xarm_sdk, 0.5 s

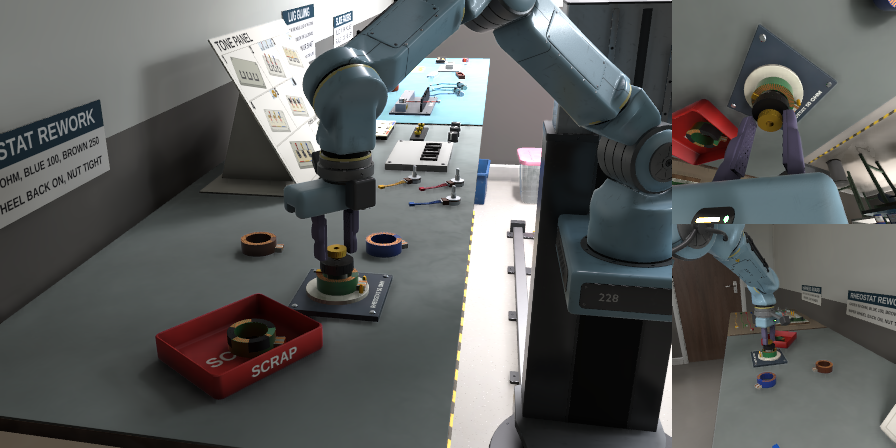R 482 -424 70, 0 -1 -100, -71 71 -1, 32. Camera 1278 -254 405, -91 -21 -35, -22 98 -2
arm.set_servo_cartesian([482.3, -424.2, 70.0, -179.7, -0.2, -135.1])
arm.set_gripper_position(383)

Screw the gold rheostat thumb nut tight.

arm.set_servo_cartesian([479.2, -434.7, 70.1, -179.7, -0.2, -95.1])
arm.set_gripper_position(336)
